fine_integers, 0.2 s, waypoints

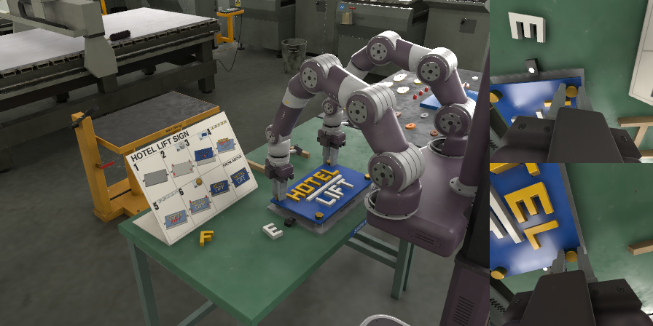R 459 -154 55, 0 0 -100, 99 -10 0, 24. L 460 146 61, -1 0 -100, 96 -28 -1, 24. Base. Camera -311 1088 871, 61 -62 -49, -73 -68 -4
45900,-15370,5542,-23317,-20998,-49,2375,45961,14598,6057,-25112,-18731,57,2355,0,0,0

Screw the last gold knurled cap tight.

45915,-15413,5577,-27773,-14615,-48,0,46056,14611,5974,-28942,-11970,36,0,0,-4,0
